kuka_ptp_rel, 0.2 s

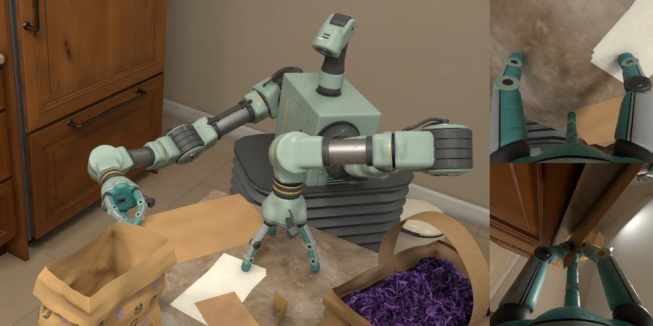R joints 65 -12 -41 45 -92 76 88, 561 266 908, -17 98 -10, 2 10 99, 0, tips 0 -3 147, 2 7 145, -7 7 147. L joints 12 123 -7 129 -89 91 23, 281 423 924, -1 3 -100, 94 34 0, 142, tips 0 82 147, 72 -41 147, -72 -41 146. Torso joints 196. Camera 708 1364 1711, -29 -82 -49, -96 27 11

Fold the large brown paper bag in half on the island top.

R: PTP_REL {A1 -0.45, A2 0.38, A3 -0.05, A4 1.79, A5 -0.30, A6 -0.68, A7 -0.01}
R: GRIP(46.9)
L: GRIP(134.3)
